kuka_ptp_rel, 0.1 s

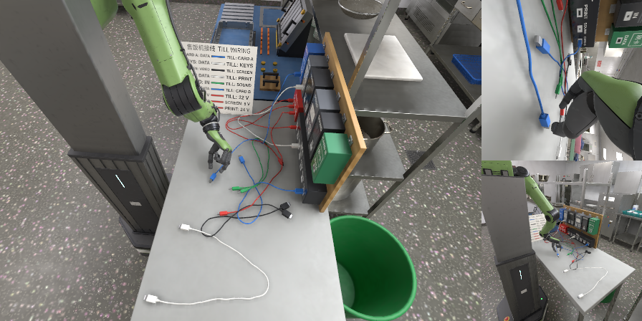R joints -44 23 90 -105 99, -109 -371 863, -75 23 -62, -33 -94 5, 17, tips 15 25 124, 15 69 126, 7 43 74, -10 40 66. Torso joints 910. Base. Camera -649 -487 1628, 61 3 -79, 7 -100 2

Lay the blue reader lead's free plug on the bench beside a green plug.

PTP_REL {A1 0.63, A2 -0.51, A3 -1.63, A4 0.88, A5 -0.28}
GRIP(16.1)
